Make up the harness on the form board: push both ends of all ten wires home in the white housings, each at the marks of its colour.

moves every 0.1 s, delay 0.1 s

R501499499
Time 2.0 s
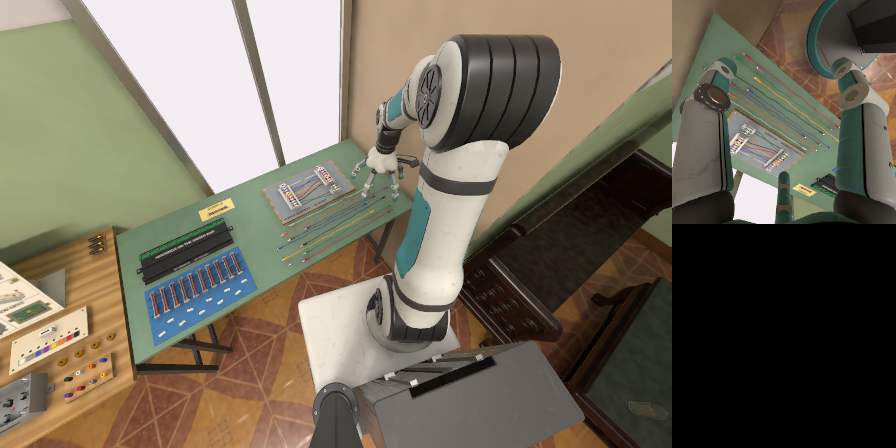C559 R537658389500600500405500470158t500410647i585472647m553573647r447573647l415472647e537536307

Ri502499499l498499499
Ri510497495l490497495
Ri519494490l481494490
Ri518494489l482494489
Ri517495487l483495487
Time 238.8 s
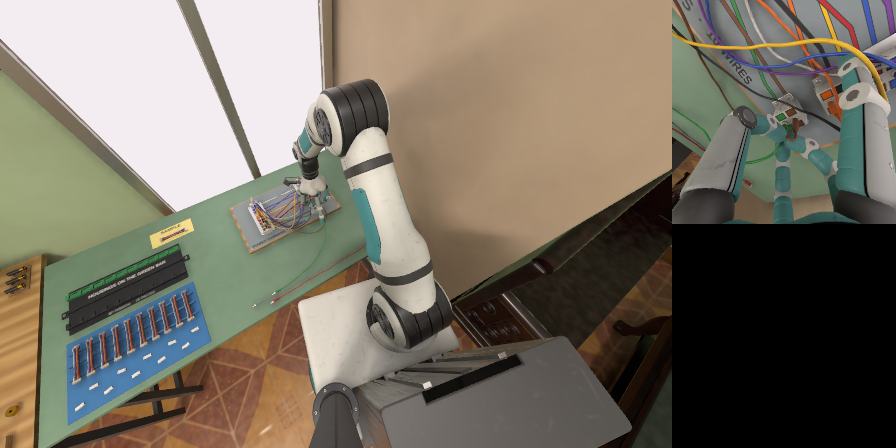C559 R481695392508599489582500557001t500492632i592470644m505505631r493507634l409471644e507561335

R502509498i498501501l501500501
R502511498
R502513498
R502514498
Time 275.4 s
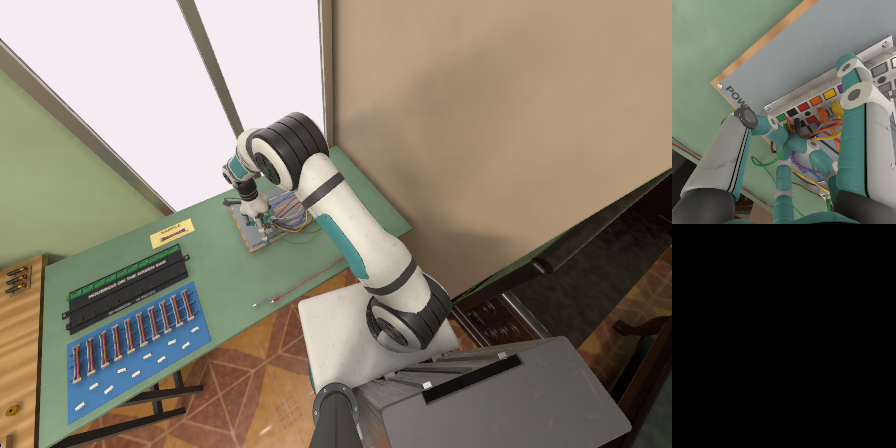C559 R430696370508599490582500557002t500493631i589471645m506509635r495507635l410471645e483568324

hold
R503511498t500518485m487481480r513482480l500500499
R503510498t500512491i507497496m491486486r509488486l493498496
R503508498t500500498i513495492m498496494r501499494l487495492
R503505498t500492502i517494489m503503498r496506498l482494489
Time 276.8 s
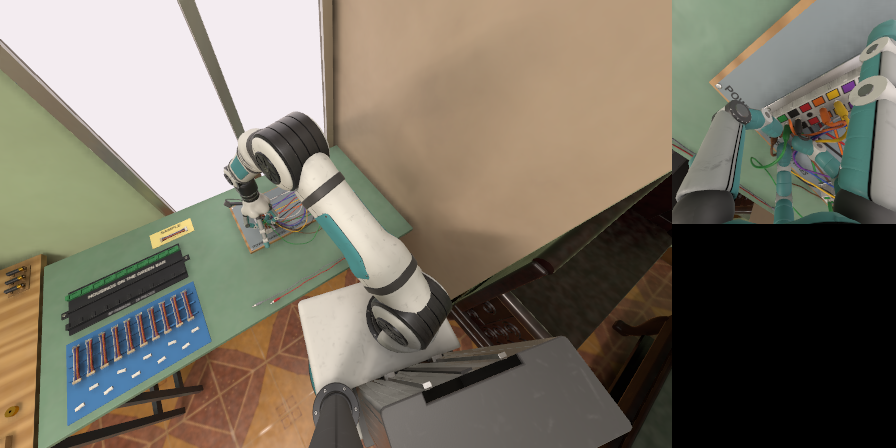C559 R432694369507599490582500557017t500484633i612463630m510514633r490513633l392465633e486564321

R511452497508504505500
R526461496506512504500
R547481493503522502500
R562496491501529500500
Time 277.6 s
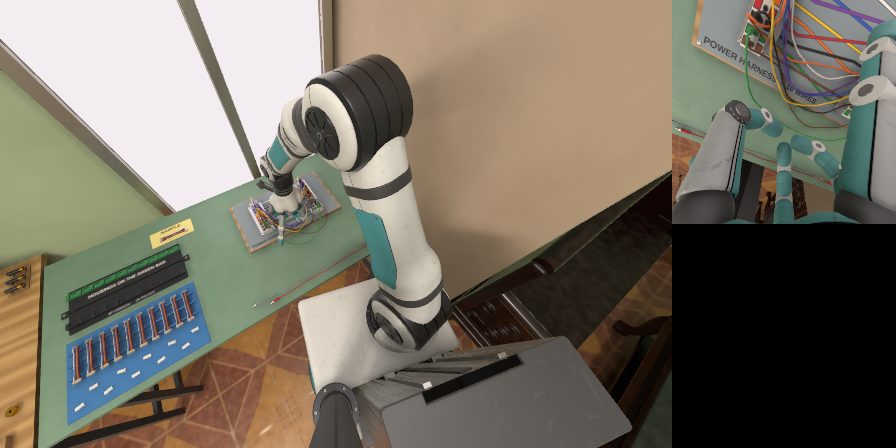C559 R467678364499600500600501501017t500484633i612463630m510513633r490513633l392465633e512540308

R566502491500531499500
R566502491500531499500
R566502490500530499500
R565504490500529499500
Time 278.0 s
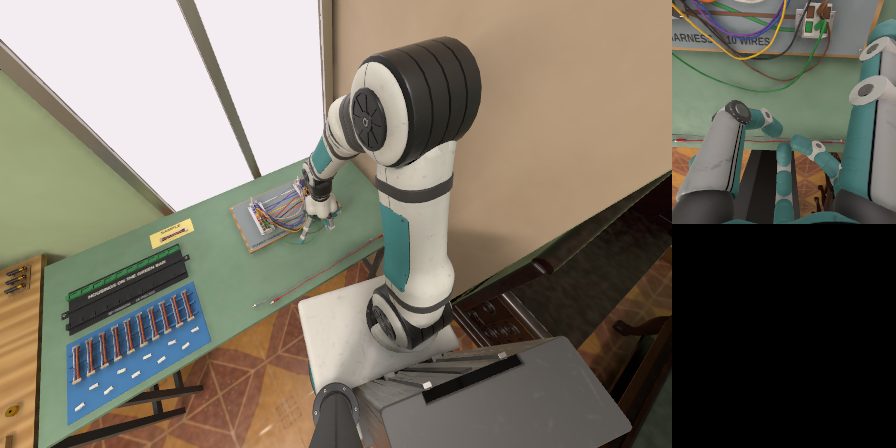C559 R496679360499600500590501456017t500484633i612463630m510513633r490513633l392465633e524535303

R563508491500529499500
R557517492500525499500
R548529494500520499500
R537533495499515499500
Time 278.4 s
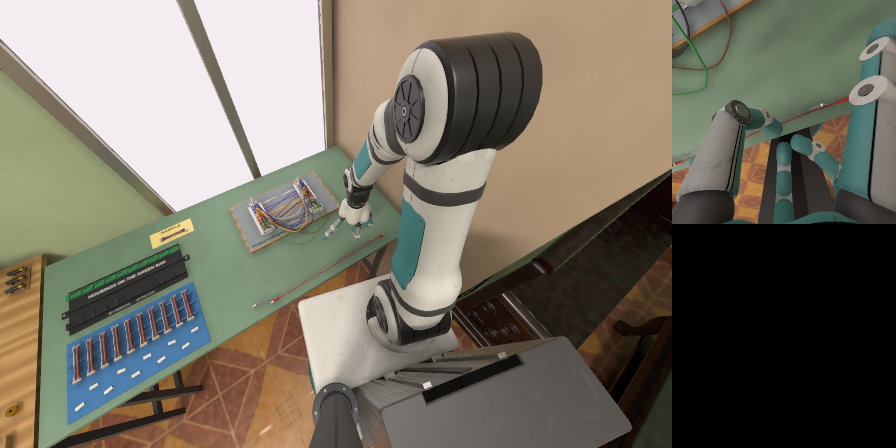C559 R521685357499600500565501424017t500484633i612463630m510513633r490513633l392465633e532536307

R526530497500510499500
R516521498500505499500
R507510498500502500500
R502502499
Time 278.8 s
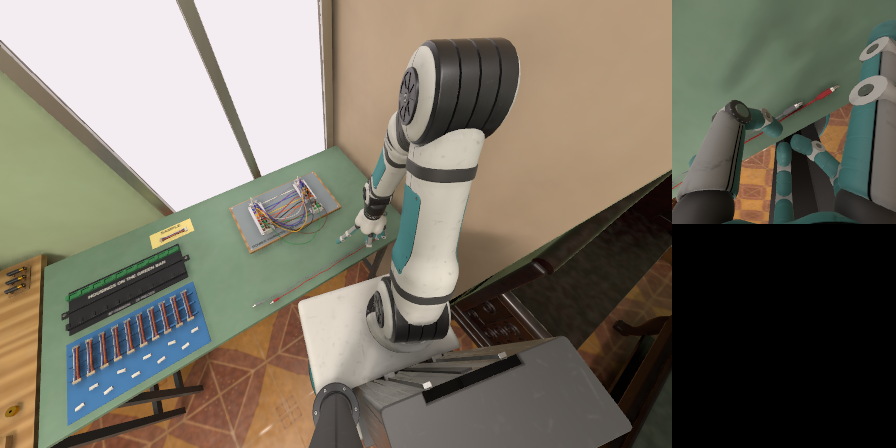C559 R531696355500600500554500416017t500484633i612463630m510513633r490513633l392465633e534540316

R501499499
hold
R501508500
R503525501500501500500
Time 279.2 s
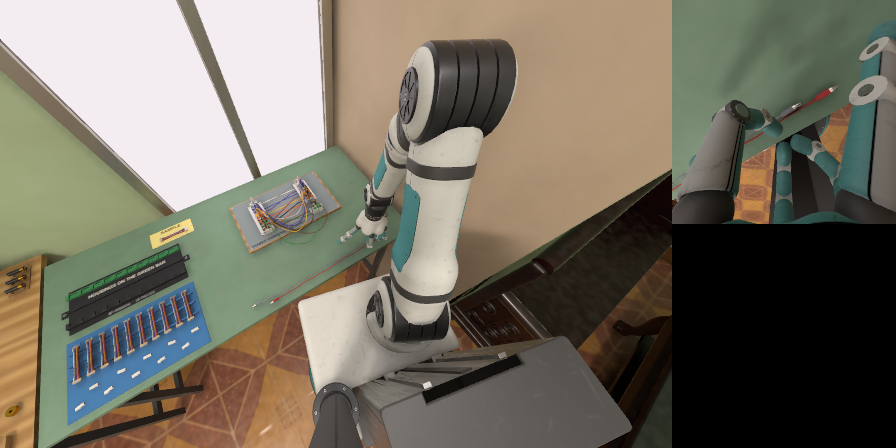C559 R531696355500600500554500416017t500484633i612463630m510513633r490513633l392465633e534540317

R504532502500502500500
R503527502
R501516500
R500506499
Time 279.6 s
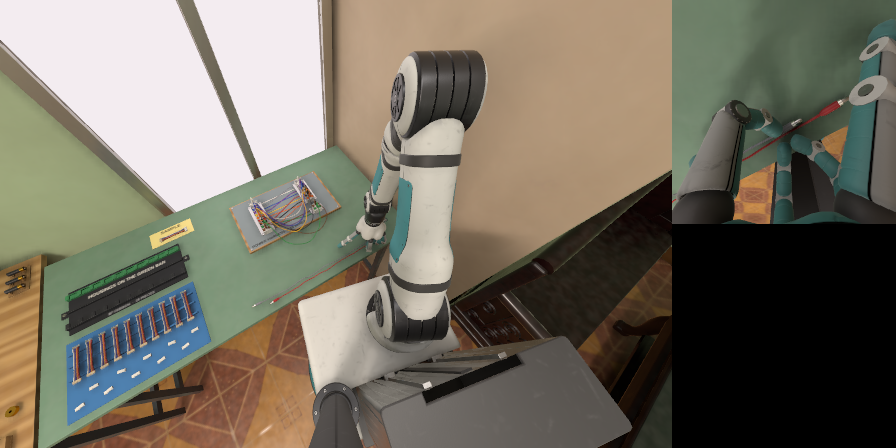C559 R532709356500600499552500415017t500484633i612463630m510513633r490513633l392465633e534548329

hold
hold
Rt500504500m498497500r502497500
Rt500505500m497496500r503496500
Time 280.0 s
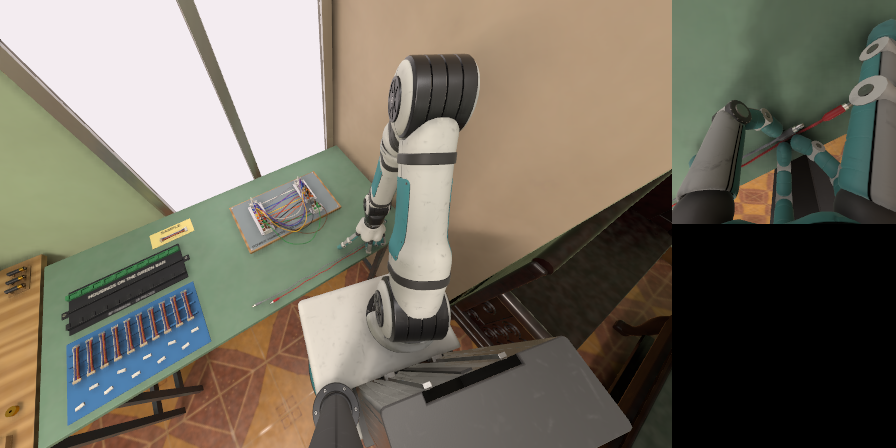C559 R532709356500600500553500415016t500484633i612463630m509513632r491513633l392465633e534548329

Rt500505500m497496500r503496500
Rt500505500m497496500r503496500
Rt500505500m497496500r503495500
R501500499t500500499m500500499r504495499
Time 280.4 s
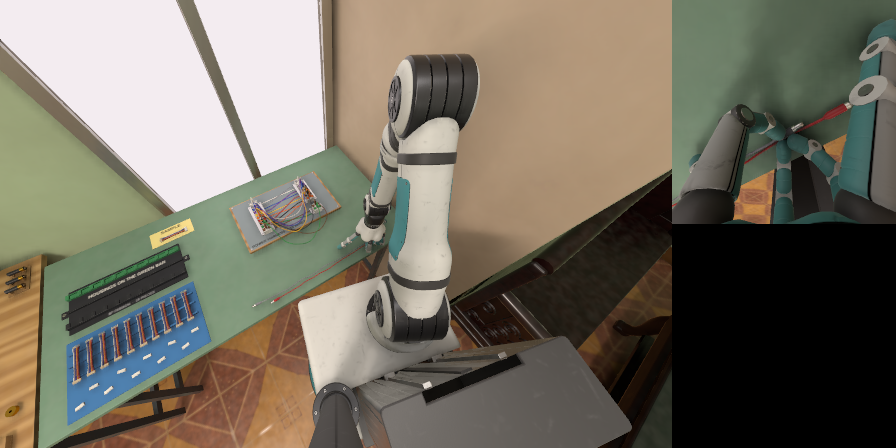C559 R532709356500600500553500415006t500490633i612463630m507509634r493509634l392465633e534548329

Rt500503497m498497497r502497497
Rt500506495i498501502m496495495r504496495l498499498
Rt500509495i495502505m494493495r505494494l501500501
Rt500509494i492503507l504501503
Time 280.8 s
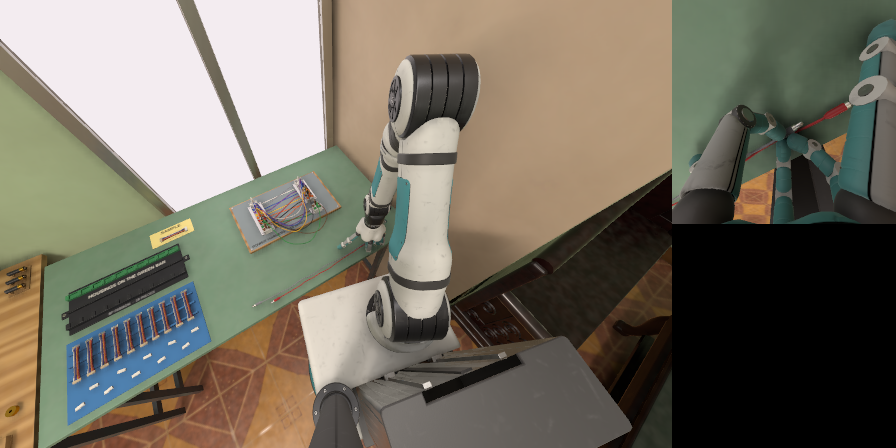C559 R532709356500600500553500415005t500490633i611464631m506510633r494508634l393465634e534548329

R500500501i493502506m495492494l505501504
R498499505i494502505l505502504
R496498508i495502504l505502504
R495499508
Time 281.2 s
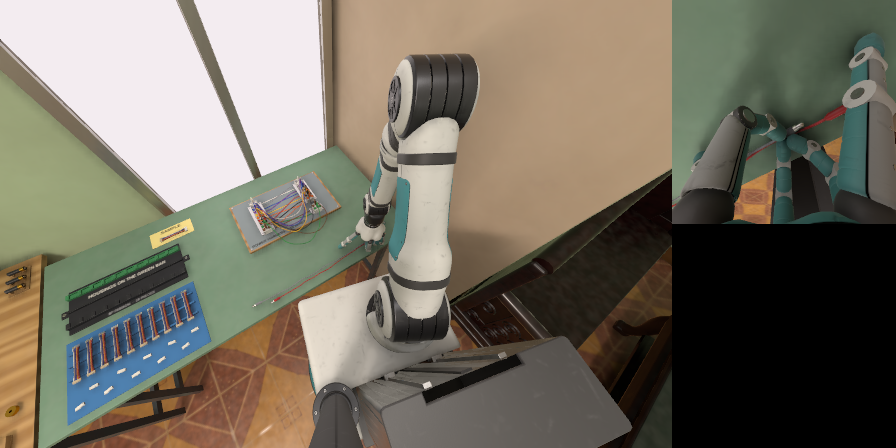C559 R531709357500600500553500415005t500491633i604466637m505510634r493508634l397467638e533548329

R496501505
R499502502
Rt500506495m497493494r505494494
R500502500t500501497i503498498m499497496r502498496l497498497
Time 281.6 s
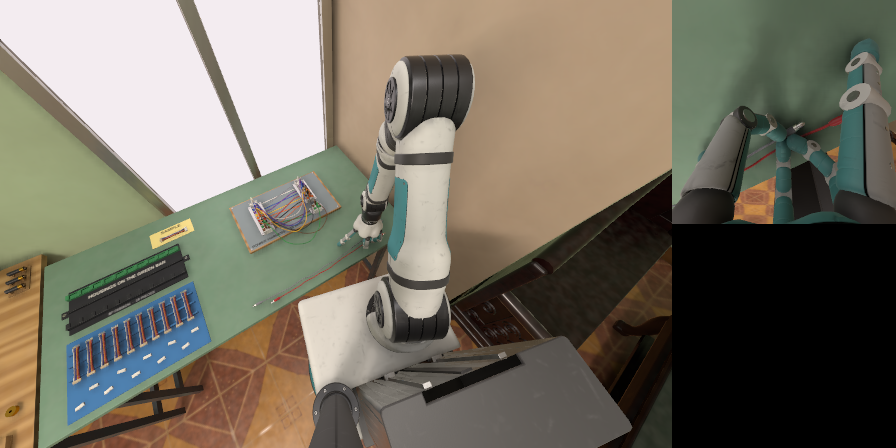C559 R530709359500600500553500415005t500491633i603468638m505510634r493508634l398468639e532549330

Rt500495499i508496493m503501498r499503498l492496493
Rt500493500m504503499r497505499l491496492
Ri507496493l492496493
R501500499i504498496
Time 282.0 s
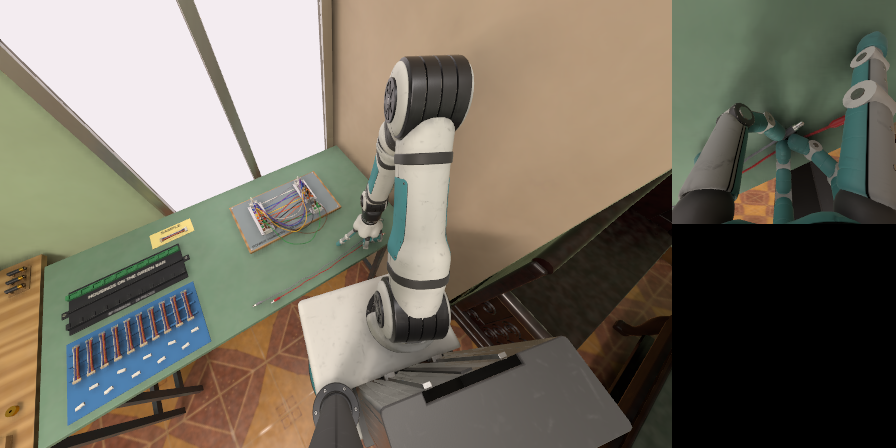C559 R530709359500600500553500415013t500485632i609465633m508512632r492511632l393466635e532549330

Ri504499496l496498496
Rl496499496
Rl497499497
hold
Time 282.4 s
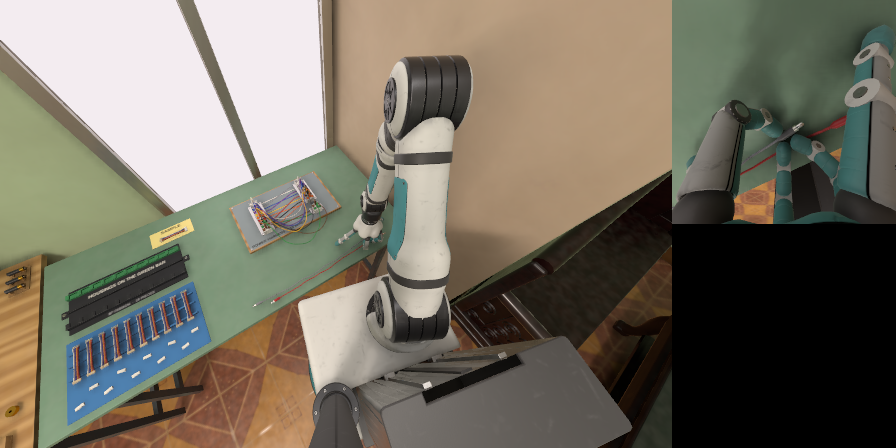C559 R530709359500600500553500415016t500484633i610465632m509513632r490513633l390464632e532549330

Ri503499497l496499496
R500500499500498500500l497499497
R498502498500495500500i504499496
R498503498500494500500t500503500i503499497m498497500r502497500l498499498
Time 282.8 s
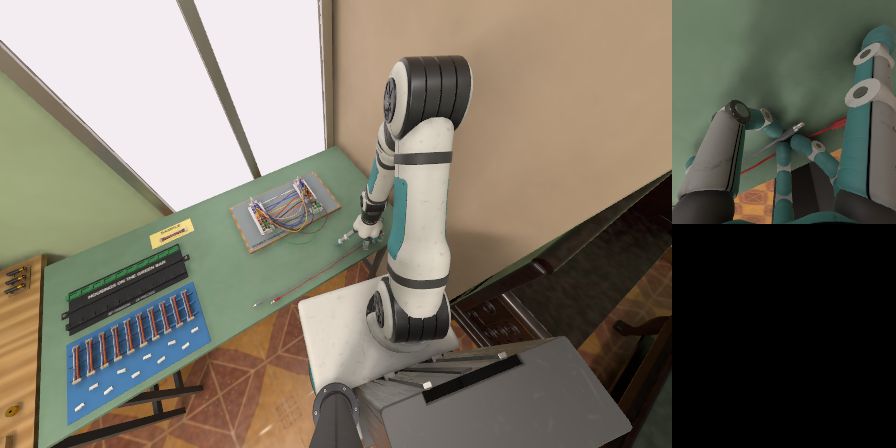C559 R529710359500600500556500417016t500484633i610464632m510513632r491513632l389464631e532550330

Rt500505500m500500501
R499502499t500505500m500501500r502497501
R499502500501500500500t500505500r503497500
Rt500505500r503496500
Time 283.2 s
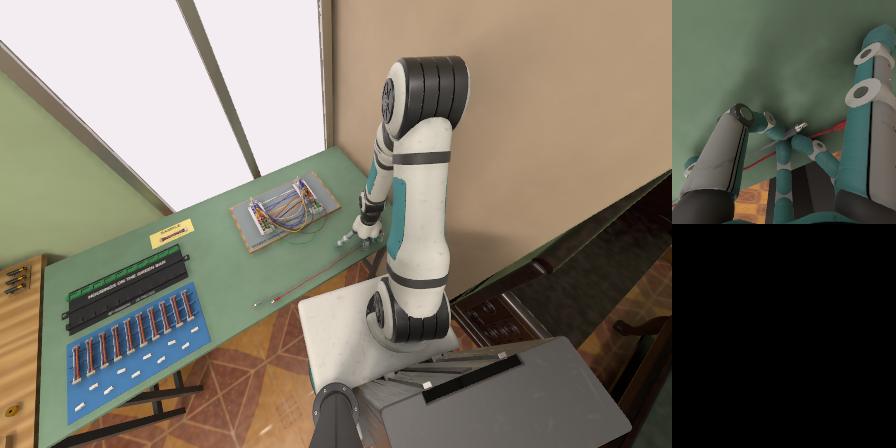C559 R529710359500600500558500419010t500490633i610464632m511513632r493510633l388464630e531550330

Rt500505500m500501501r503496500
Rt500501499m499500500r501499499
Rt500503497i501499499m497497499r502496497l501500500
Ri499500501l502501502
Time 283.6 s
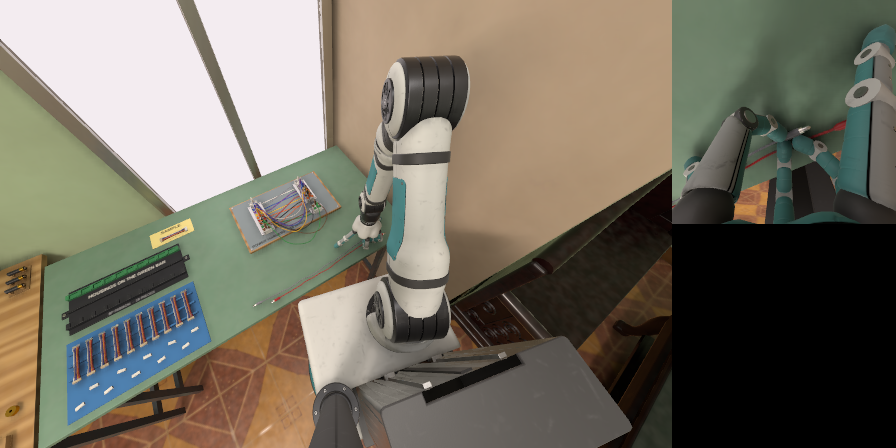C559 R529710359500600500558500419008t500492632i610464632m511514632r494509633l389464631e531550330

Rt500504498i498501502l503501503
Ri497501503l502501502
Rt500503498
Rl502501502
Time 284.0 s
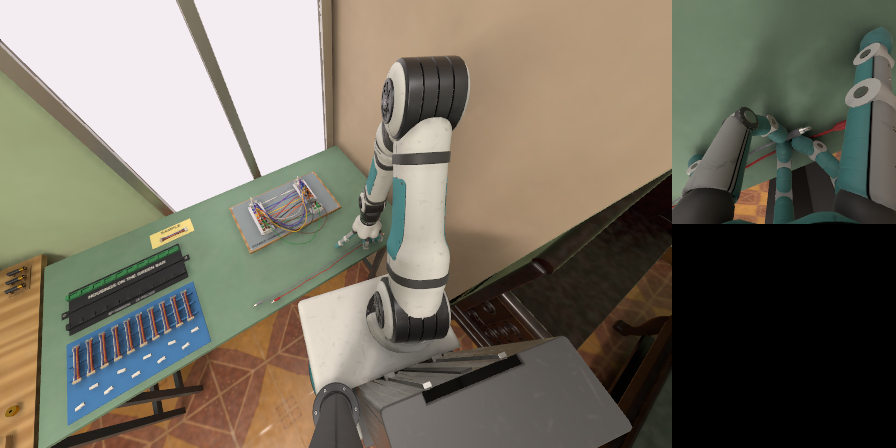C559 R529710359500600500558500419007t500493632i608465634m511514632r494508633l392465633e531550330

R499493500501497501500t500504497i498501502m497497498r503496497l503501502
R496478501503493502500t500503498m497497499r502497498
R492463503504487504500m498497498
R489454505505482505500t500504497i497501502m498497498r502496497l506502504
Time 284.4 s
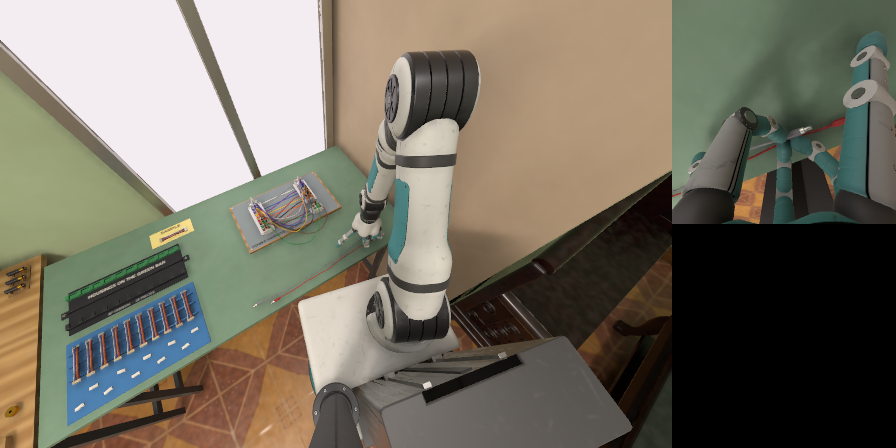C559 R527701360497600503567504426006t500493632i606466635m509513632r495508633l395466636e532543321

R484459508505476506500i496501503r503496497
R478472511504470507500t500505496m497496497r503495496l506502504
R473484515503466507500i499500500l507502504
R471493515502464507500t500506495m497495496r503494495l507502504
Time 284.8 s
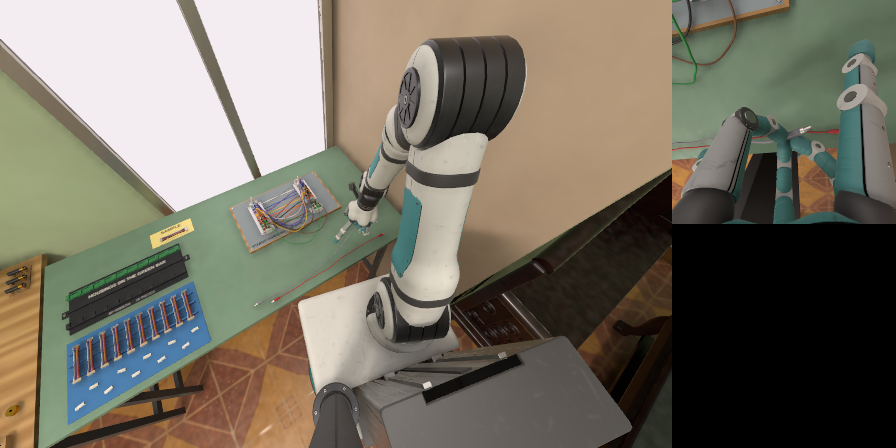C559 R517688365486599506591515461005t500493632i600468640m509513632r495508633l402468640e532537312

R470497515501464507500r504494495l507502504
R470497516500464507500i502499499l506502503
R469497515499463507500
R470497515498463507500
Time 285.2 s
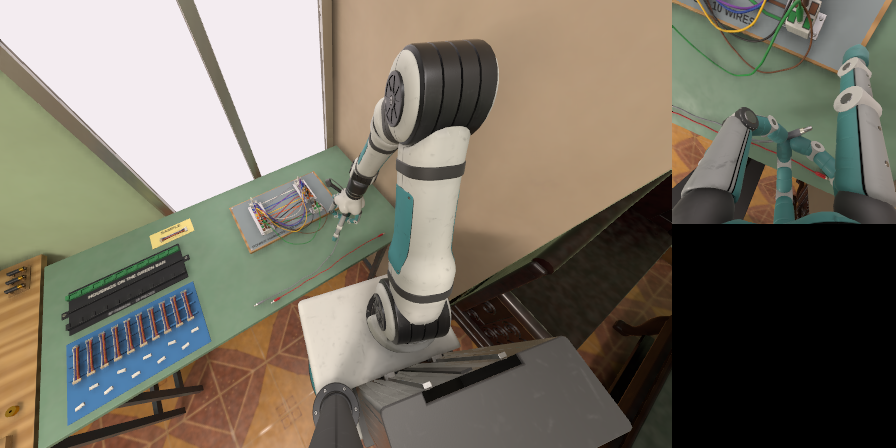C559 R503687371476597495596525513005t500493632i599468641m509513632r495508632l410470644e529542319

R470500516497465507500
R472507516496468505500
R477516515495476503500
R486525512495488500500
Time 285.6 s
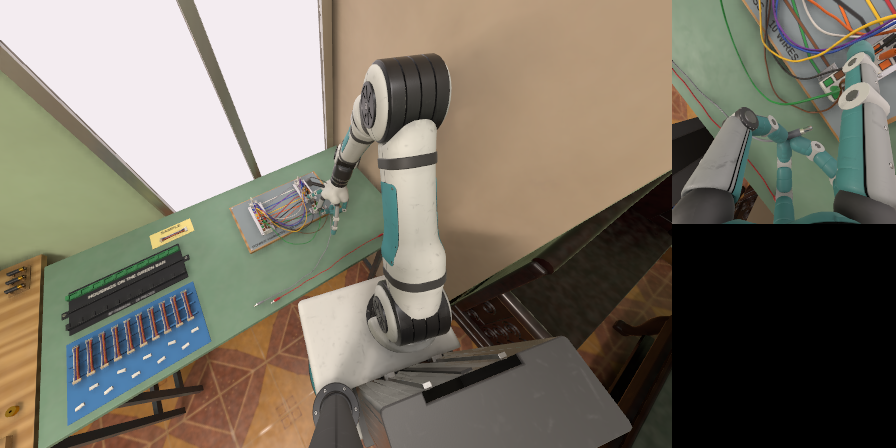C559 R491690378476594477578533553005t500493632i600467640m509513632r495508632l410471644e522551331

R493529509496497499500t500505496i499500500m498496497r503495496l501500501
R495528508497500498500t500504497m498497498r502496497
R497521506498500498500i498501501
R499510502i495502503
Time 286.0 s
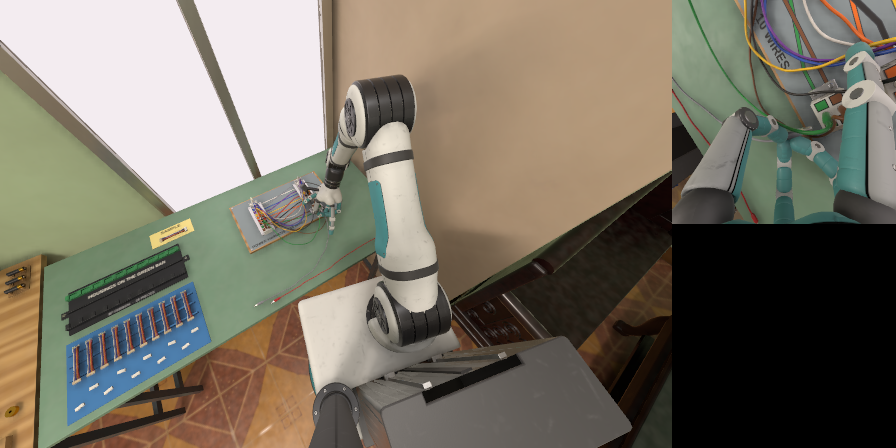C559 R488702381479593471577534554005t500493632i599468640m508513632r495508632l411471645e518562340

hold
hold
hold
R498500502i497501501
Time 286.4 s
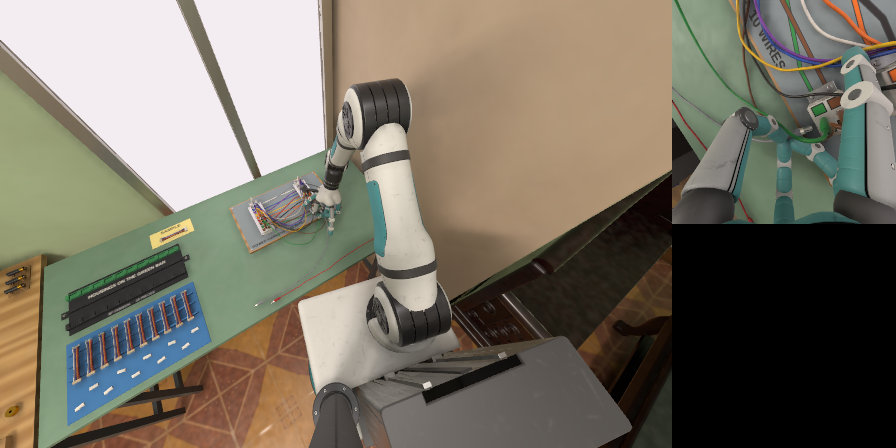C559 R488702381479593471577534554005t500493632i595469643m508513632r495508632l411471645e518562340

R496501504
R497498504i497501501
R500495503i496501502
R500492504t500505496m499496497r503496496
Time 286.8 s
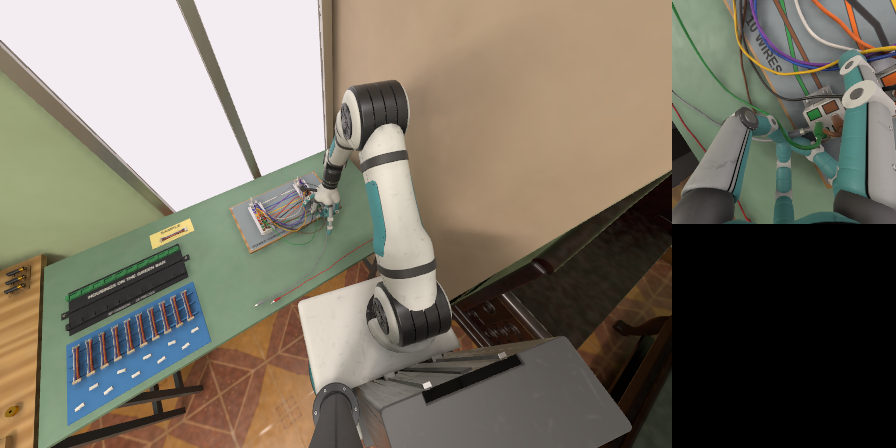C559 R487702383479593471577534554005t500493633i591470644m508513632r494507632l411471645e517563341

R499491505t500506495m498495496r504495496
R498491506t500507495m498494496
R498492506
R498493507
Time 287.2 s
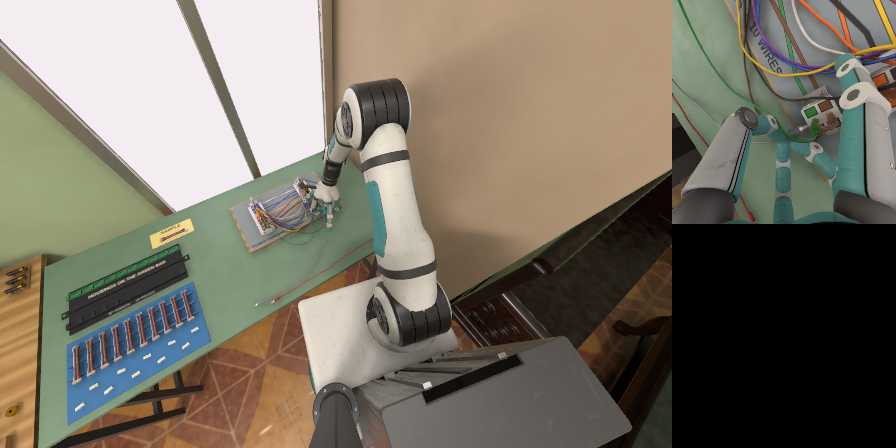C559 R486699384479593471577534554004t500493633i589471645m507511631r494507633l411471645e517562340

R499494506r505494495
R500494505
R500494505
R499495506t500504496m499500500r505494495
